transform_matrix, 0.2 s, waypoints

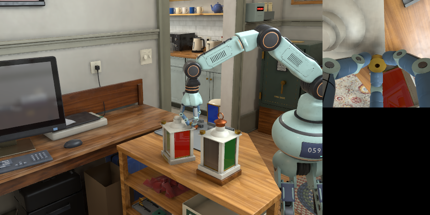R 112 -601 192, 0 0 -100, 17 99 0, 18, tips 0 -16 146, 16 9 146, -14 9 146. Base. Camera 1470 -620 693, -95 -9 -30, -8 100 -3
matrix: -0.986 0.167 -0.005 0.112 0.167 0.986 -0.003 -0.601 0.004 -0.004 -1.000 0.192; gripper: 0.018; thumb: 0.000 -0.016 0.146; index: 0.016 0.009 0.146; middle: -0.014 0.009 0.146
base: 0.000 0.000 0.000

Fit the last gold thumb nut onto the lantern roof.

matrix: -0.986 0.167 -0.005 0.112 0.167 0.986 -0.003 -0.601 0.004 -0.004 -1.000 0.189; gripper: 0.003; thumb: 0.000 -0.004 0.140; index: -0.001 -0.002 0.137; middle: 0.000 0.002 0.138
